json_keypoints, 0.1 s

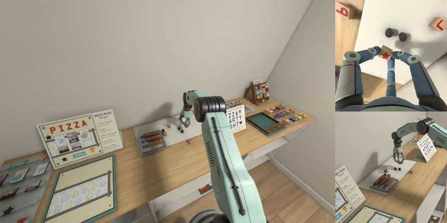R 619 -214 80, 1 0 -100, 100 -1 1, 20, tips 0 -35 146, 8 5 146, -8 5 145. Base. Camera 49 177 736, 73 -30 -62, -38 -93 0
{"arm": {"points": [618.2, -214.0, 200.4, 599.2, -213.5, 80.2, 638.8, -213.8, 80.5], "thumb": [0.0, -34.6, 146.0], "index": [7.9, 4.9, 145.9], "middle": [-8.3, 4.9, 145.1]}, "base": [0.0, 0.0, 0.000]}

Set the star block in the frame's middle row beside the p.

{"arm": {"points": [618.8, -153.0, 200.7, 606.6, -152.0, 80.7, 631.9, -152.3, 80.7], "thumb": [0.0, -25.3, 143.2], "index": [6.5, -0.3, 144.0], "middle": [-6.3, -1.2, 142.5]}}
